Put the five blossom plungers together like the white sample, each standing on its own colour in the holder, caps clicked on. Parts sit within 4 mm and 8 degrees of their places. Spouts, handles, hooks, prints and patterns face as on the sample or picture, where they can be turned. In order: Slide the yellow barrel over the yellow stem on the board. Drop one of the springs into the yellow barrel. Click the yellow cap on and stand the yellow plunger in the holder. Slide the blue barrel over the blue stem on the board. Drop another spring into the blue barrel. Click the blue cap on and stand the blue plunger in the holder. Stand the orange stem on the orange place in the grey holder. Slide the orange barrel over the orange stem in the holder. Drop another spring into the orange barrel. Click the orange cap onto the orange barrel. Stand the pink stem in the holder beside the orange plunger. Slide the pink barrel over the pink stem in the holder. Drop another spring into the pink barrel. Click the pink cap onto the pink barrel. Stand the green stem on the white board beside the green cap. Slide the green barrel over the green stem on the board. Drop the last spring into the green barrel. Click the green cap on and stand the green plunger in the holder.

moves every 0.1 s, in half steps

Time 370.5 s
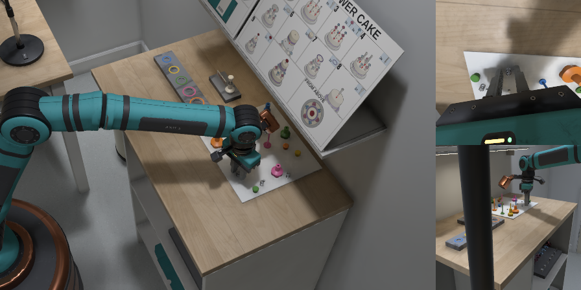C553 R528851492500600500430500572024

R497496500500500500475
hold
hold
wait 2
R496486501
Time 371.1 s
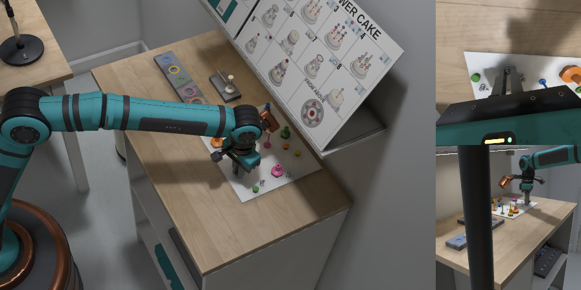C553 R528851492500600500430500572010

R496468504500498500500
R487444518500494500500
R478426540500490497500
R462422567499488499500
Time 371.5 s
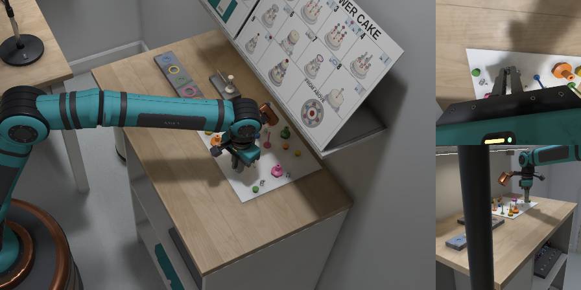C553 R527845494500600500429500570010

R448428589500486500500
R440442606500484500500
R436456613500484500500
R434466615500484500500
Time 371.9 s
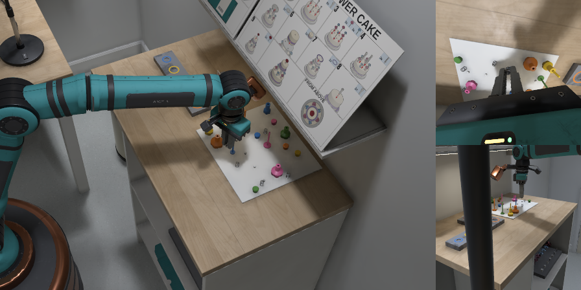C553 R519835510500600500423500564010

R433472616501484501500
R440480606501486501500
R448488592503488500500
R461496568
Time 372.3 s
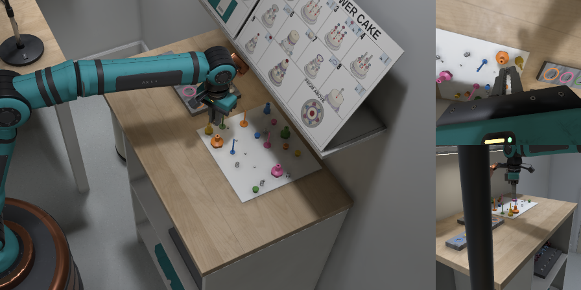C553 R509831527500600500418500557010

R475504543
R486506523500498500500
hold
hold
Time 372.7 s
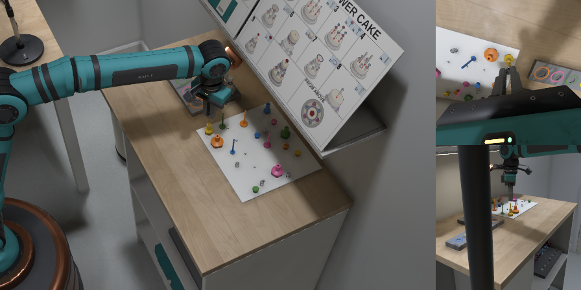C553 R506832533500600500417500556010

R496498501
hold
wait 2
R499498499
R500502500
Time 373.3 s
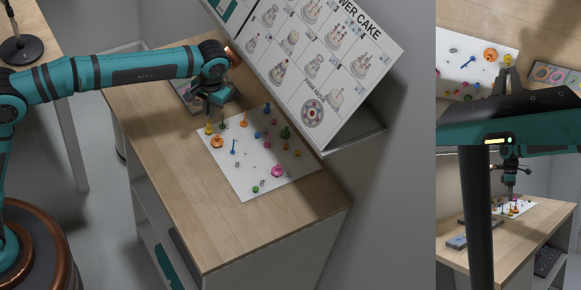C553 R506832533500600500417500556010

R500508500
R500512500
R500512500
R500512500
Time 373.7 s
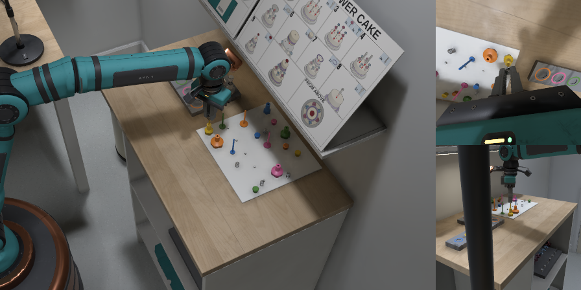C553 R506834533500600500417500556010

R500512500
R499514499
R497514500
R497512500
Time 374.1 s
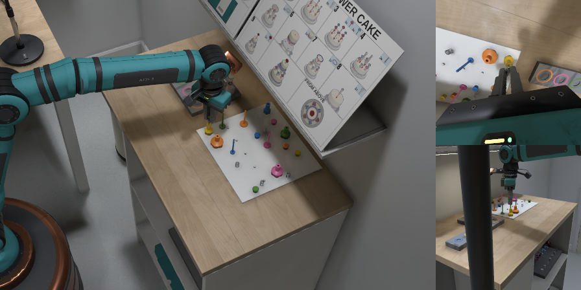C553 R506837533500600500417500556010

R497512500
R497512500
R497512500
R499512499
